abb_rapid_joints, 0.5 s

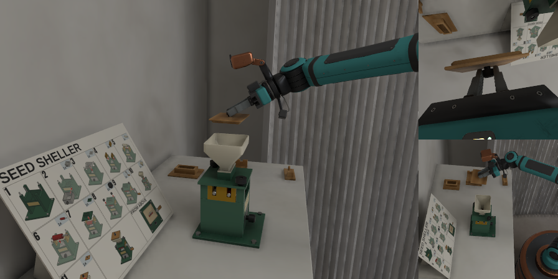R joints 53 -10 111 59 47 -77, 553 -411 284, 86 -9 -50, 10 99 0, 23. Camera 659 549 446, -4 -97 -25, -100 4 1
MoveAbsJ [52.5,-9.6,111.2,59.4,46.9,-77.1], vmax, fine, tool0;
g_MoveTo 22.8;

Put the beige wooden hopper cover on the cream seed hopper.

MoveAbsJ [38.4,-18.2,116.7,52.5,39.8,-64.9], vmax, fine, tool0;
g_MoveTo 0.0;
